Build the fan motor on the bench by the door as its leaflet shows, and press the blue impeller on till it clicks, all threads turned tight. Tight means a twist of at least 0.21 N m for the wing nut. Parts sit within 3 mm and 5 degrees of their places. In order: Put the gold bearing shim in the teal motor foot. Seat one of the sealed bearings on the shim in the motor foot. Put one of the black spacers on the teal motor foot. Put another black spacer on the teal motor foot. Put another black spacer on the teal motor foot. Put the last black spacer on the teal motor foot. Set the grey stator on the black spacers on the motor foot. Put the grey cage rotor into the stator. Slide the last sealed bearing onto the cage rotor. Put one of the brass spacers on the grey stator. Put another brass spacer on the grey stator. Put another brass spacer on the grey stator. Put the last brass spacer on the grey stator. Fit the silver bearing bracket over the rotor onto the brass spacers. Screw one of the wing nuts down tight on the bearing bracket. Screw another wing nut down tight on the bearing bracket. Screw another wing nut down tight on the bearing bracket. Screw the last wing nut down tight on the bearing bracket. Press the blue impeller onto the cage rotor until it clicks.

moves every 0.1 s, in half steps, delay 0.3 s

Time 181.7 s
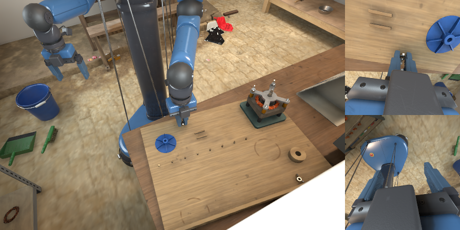C552 R400626400500600500400500499094e415575478 L505653360500600500404500473014e515587439

L595466498501506498500
L595466498499506497500
L595468498499506497500
L595466498501506498500
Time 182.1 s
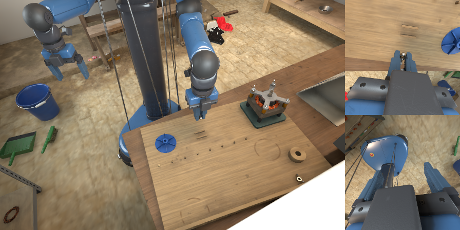C552 R400626400500600500400500499094e415575478 L524645360499600500403499477014e514587439

L595466498501506498500
L597466499501506498500
L598466497501504498500
L595468498501504498500
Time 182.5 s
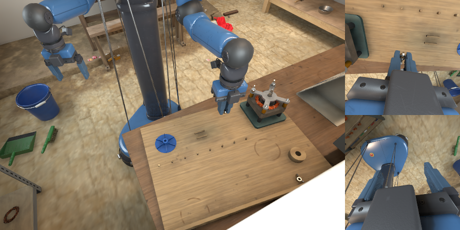C552 R400626400500600500400500499094e415575478 L544637360499600499402499481014e515587434

L589472499501506498500
L580476498501506498500
L562486498
L542496499
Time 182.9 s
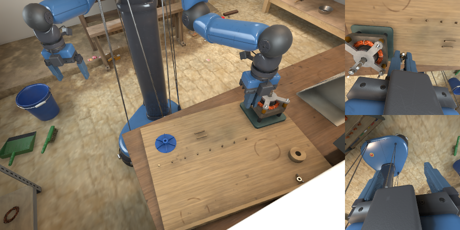C552 R400626400500600500400500499094e415575478 L565630359499600500401499485014e521586425

L520500499
hold
hold
L500498500500502500500
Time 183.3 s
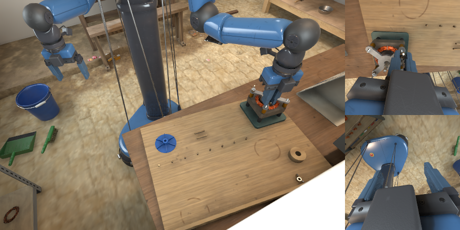C552 R400626400500600500400500499094e415575478 L575629359499600500401499487014e526585420

hold
L500506500
L497516501
L496520502
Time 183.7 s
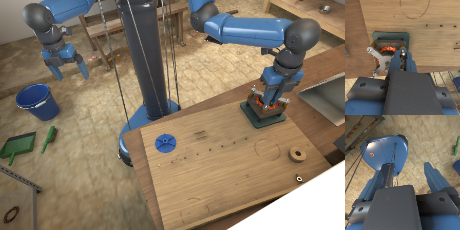C552 R400626400500600500400500499094e415575478 L575629359499600500401499487014e526585420

L499518502
L500512500498506499500
L500506500498516499500
L500502500500538500500
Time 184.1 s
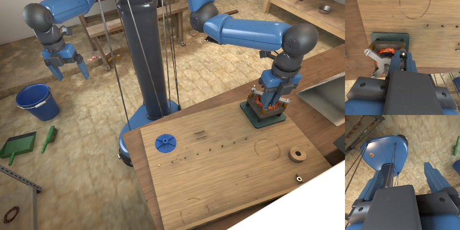C552 R400626400500600500400500499094e415575478 L574633359499600500401499487014e525585421

L500502500500566500500
L500502500500586500500
L498502499500600500500
L498502499500608500500
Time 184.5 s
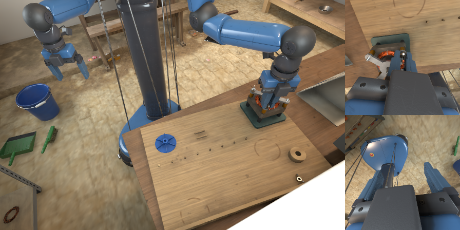C552 R400626400500600500400500499094e415575478 L574633359500600500401500517014e525585421

L498502499500610500500
L500502500500604500500
L500502500500590500500
L498502499500564500500
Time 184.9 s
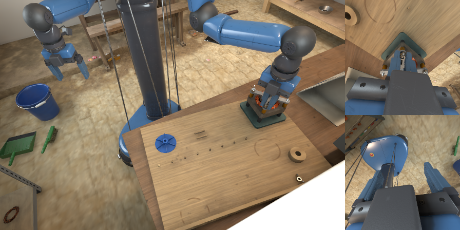C552 R400626400500600500400500499094e415575478 L574633359500600500443500582014e525585421

L498502499500530500500
hold
hold
L498502499500500500518
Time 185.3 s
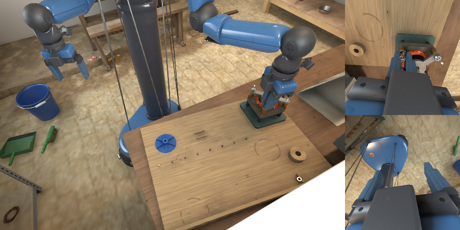C552 R400626400500600500400500499094e415575478 L574633359500600500487500599014e525585421

hold
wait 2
L500502500
hold
L502498501500498500500
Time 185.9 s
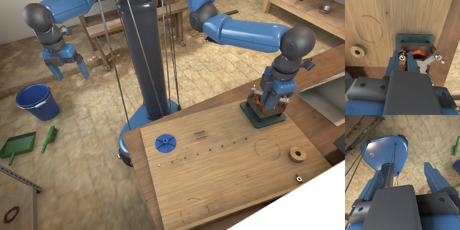C552 R400626400500600500400500499094e415575478 L574634359500600500488500599031e525585421

L513490499500494500500
L525484495500490500500
L530490491500488500500
L530496487500486500500
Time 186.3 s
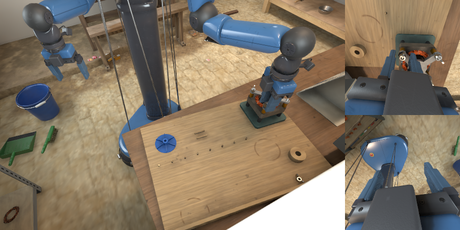C552 R400626400500600500400500499094e415575478 L575633359500600500486500599032e526585421

L521500483500486500500
L510500478500488500500
L498500474498488499500
L487498472498488499500
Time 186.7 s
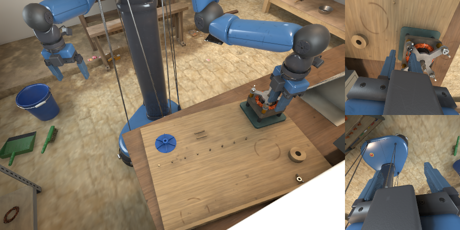C552 R400626400500600500400500499094e415575478 L581632357500600500476499597032e530584416

L469500475500488500500
L456500480500486500500
L457500493500486500500
L468498505500488500500
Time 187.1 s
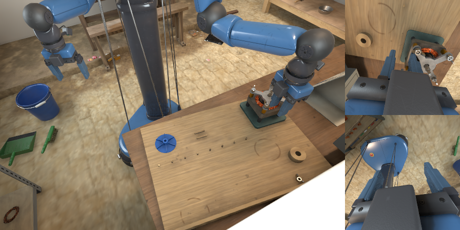C552 R400626400500600500400500499094e415575478 L579632351500600500467500594032e530583414

L478498515499488502500
L487500523499486502500
L500502529500486500500
L512502532500488500500
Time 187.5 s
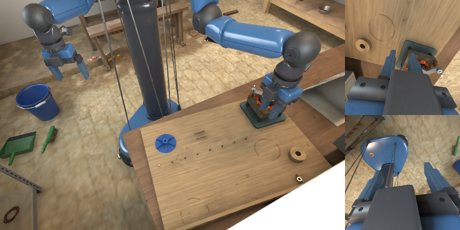C552 R400626400500600500400500499094e415575478 L571632351500600500458500591031e527584417

L530500531502488501500
L543500529502486501500
L544500520500486500500
L537500505500488500500
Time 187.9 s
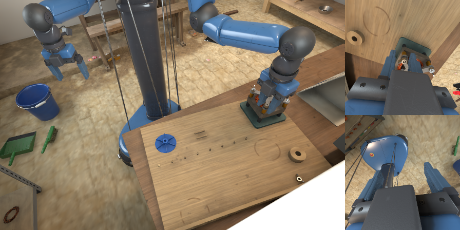C552 R399626400500600500400500499094e415575478 L574632357500600500449500586031e526585420

L527500492501488498500
L519498482501488498500
L509498475500488500500
L495500471498488499500
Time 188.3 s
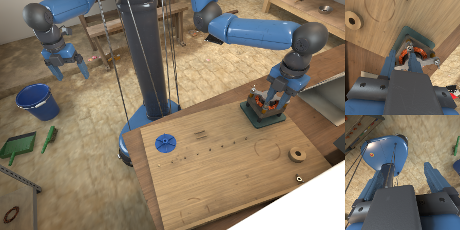C552 R400626400500600500400500499094e415575478 L582632359499600500441499580032e529584418

L480500465498486499500
L467500466500486500500
L463500476500488500500
L468500491500488500500
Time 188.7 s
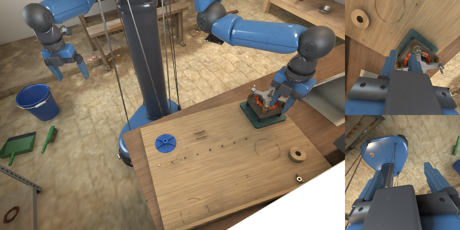C552 R400626400500600500400500499094e415575478 L581632354500600500433500574032e531583415

L474500507500488500500
L481498518500486500500
L490498527499486502500
L500500533499488502500
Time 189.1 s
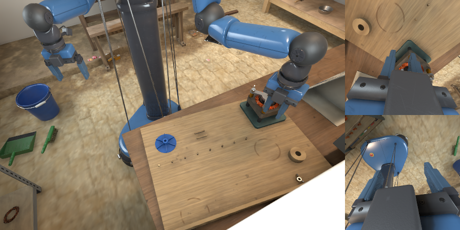C552 R400626400500600500400500499094e415575478 L575632351500600500426500568031e528584415

L515500539500488500500
L528500545502488501500
L533500536502488501500
L533500519501488498500
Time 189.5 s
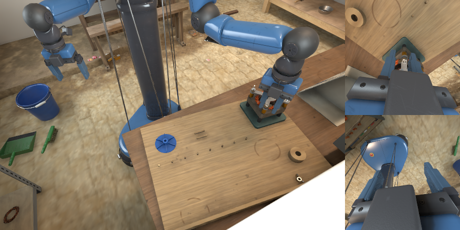C552 R400626400500600500400500499094e415575478 L574632357500600499420500560031e526585420

L528500504501486498500
L524500492500486500500
L519500479500488500500
L510500471501488498500
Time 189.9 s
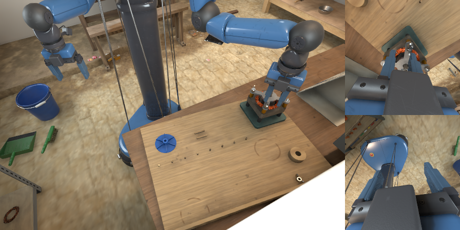C552 R400626400500600500400500499094e415575478 L581632362500600500414500552032e528585420

L495500461501488498500
L481500456500488500500
L477498463498486499500
L476500479500486500500
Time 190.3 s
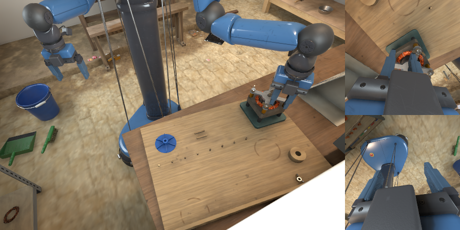C552 R400626400500600500400500499094e415575478 L583632357500600501410499543032e531584416

L474500495499488502500
L475498510499488502500
L480500520500486500500
L487500530500486500500
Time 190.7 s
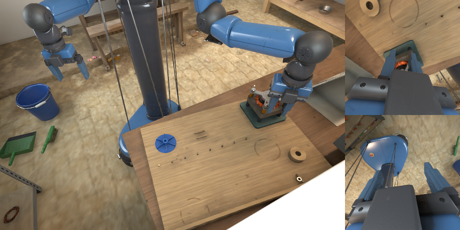C552 R400626400500600500400500499094e415575478 L578632351500600500406500534031e530583414

L497500544500488500500
L507500550500488500500
L517500547502486501500
L522500532500488500500
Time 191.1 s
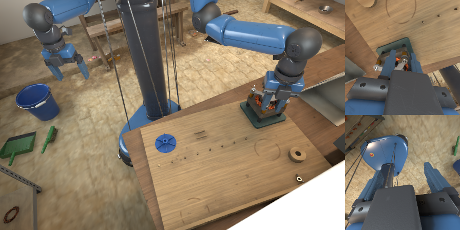C552 R400626400500600500400500499094e415575478 L575632357500600500403500525031e526585420

L524500514500488500500
L526500500500488500500
L525500488500488500500
L520500477500486500500
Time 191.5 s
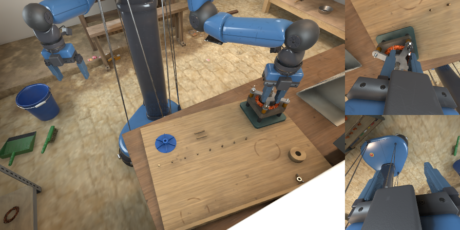C552 R400626400500600500400500499094e415575478 L579632365500600500401500515032e526586423

L511498462501486498500
L500498452501488498500
L492498454498488499500
L484500470500486500500
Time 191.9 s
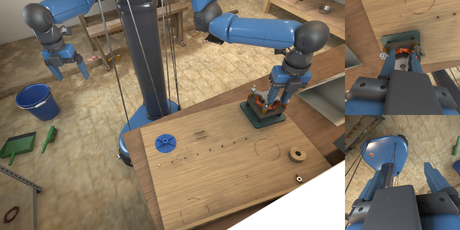C552 R400626400500600500400500499094e415575478 L583632360500600500400499505032e530584418

L477500487500488500500
L474500500500488500500
L473500511499486502500
L478500522499488502500
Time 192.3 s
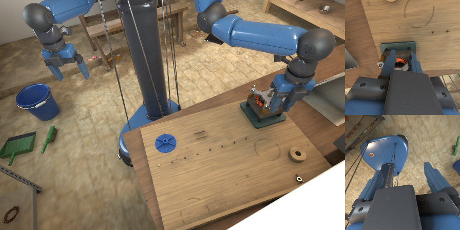C552 R400626400500600500400500499094e415575478 L581632353500600501400500496031e531583415

L486500532
L492502533500498500500
L491506521
L488508504
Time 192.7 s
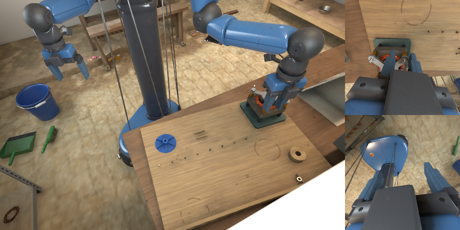C552 R400626400500600500400500499094e415575478 L576632357500600500401500488032e527585419

L492506497
hold
hold
L500500500500500500480
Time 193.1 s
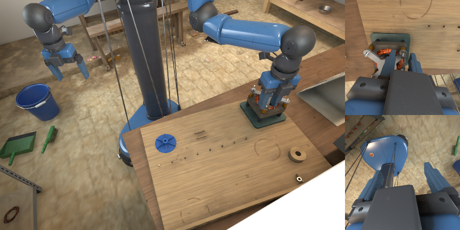C552 R400626400500600500400500499094e415575478 L574634360500600500401500487032e525586421

L500500500
hold
hold
hold
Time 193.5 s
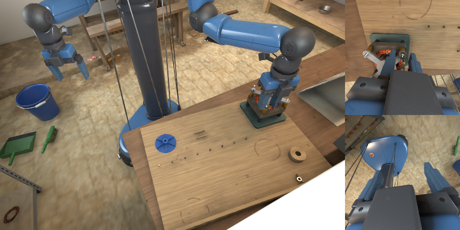C552 R400626400500600500400500499094e415575478 L574634359500600500401500487032e525585421

L500500500500500500496
hold
hold
hold
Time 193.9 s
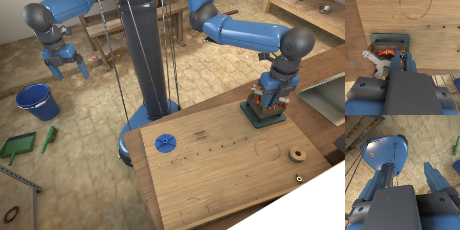C552 R400626400500600500400500499094e415575478 L574634359500600500401500487013e525585421

hold
L500500500500524500500
L500500500500550500500
L500500500500574500500
L500500500500592500500
L500500500500590500500
L500500500500578500500
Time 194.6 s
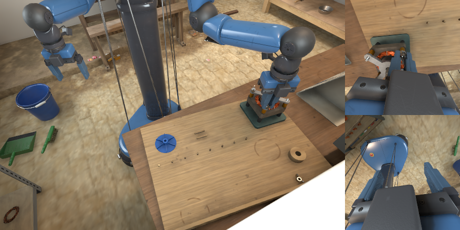C552 R400626400500600500400500499094e415575478 L574634359500600500401500513013e525585421

L500500500500564500500
L500500500500550500500
L500500500500532500500
L500500500500518500500
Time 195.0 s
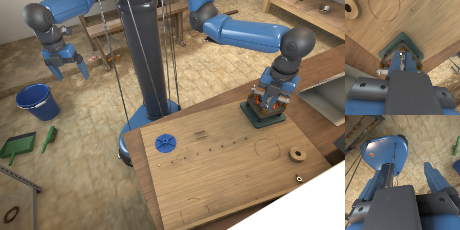C552 R400626400500600500400500499094e415575478 L574634359500600500427500568013e525585421

L500500500500512500500
L500500500500510500500
L500500500500510500500
L500500500500510500500
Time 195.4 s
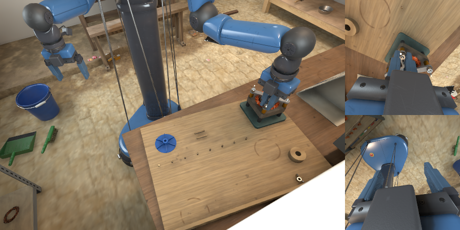C552 R400626400500600500400500499094e415575478 L574634359500600500442500582014e525585421

hold
hold
L500500500500504500512
hold
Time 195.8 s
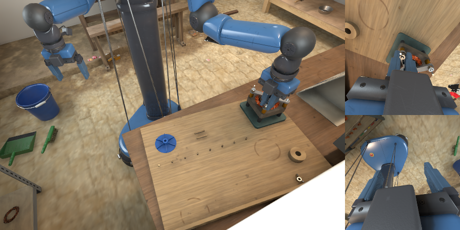C552 R400626400500600500400500499094e415575478 L574634359500600500447500585014e525585421

hold
hold
hold
hold
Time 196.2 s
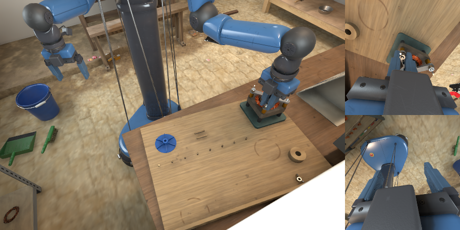C552 R400626400500600500400500499094e415575478 L574634359500600500448500585025e525585421

L500496500
L501484498500498500500
L502470494500494500514
L505458477500480500500
L511452454500464500500
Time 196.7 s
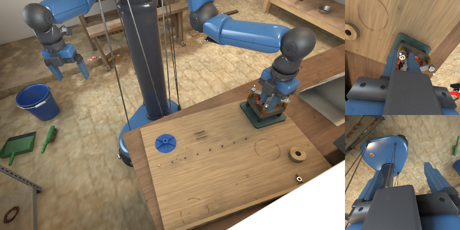C552 R400626400500600500400500499094e415575478 L574633359500600500448499585026e526585421

L518458433500446500500
L522470419500434500500
L523474414500430500500
L523472414500430500500
